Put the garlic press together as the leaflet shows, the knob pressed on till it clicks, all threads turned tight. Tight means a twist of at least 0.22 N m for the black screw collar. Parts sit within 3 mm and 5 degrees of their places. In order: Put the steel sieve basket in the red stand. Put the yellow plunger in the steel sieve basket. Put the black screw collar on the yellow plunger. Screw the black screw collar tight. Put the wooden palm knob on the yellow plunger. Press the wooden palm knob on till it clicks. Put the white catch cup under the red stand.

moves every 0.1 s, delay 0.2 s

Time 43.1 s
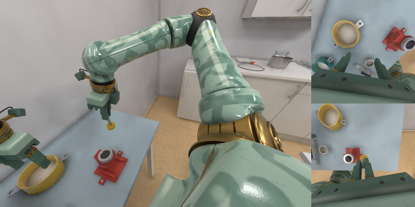C537 R452574316479598499495499600010e529504343 L405585281500600500600500503070e400534209 E444537

R494512464499472500500e475509500 L494498497
R497517478499480500500e481511501
R499516490499490500500e489510502
R500512497500497500500e495508503
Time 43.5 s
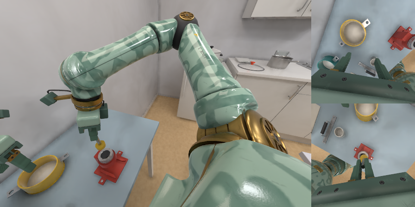C537 R449580299482598490451500587010e518507343 L401584280500600500600500503070e399534207 E444537

hold
hold
hold
R500500500
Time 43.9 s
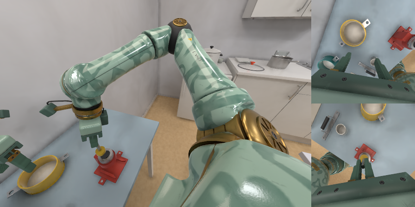C537 R449583299482598490450500587010e517509344 L401584280500600500600500503070e399534208 E444537

hold
hold
hold
R504505502
R507511503
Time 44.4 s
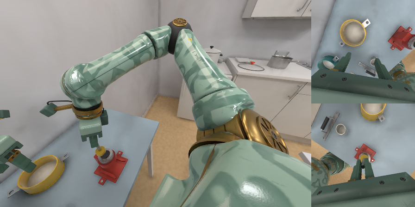C537 R449583299482598490450500587010e517510344 L401584280500600500600500503070e399534208 E444537

R505513502
R502513500
R500517499
R500521500
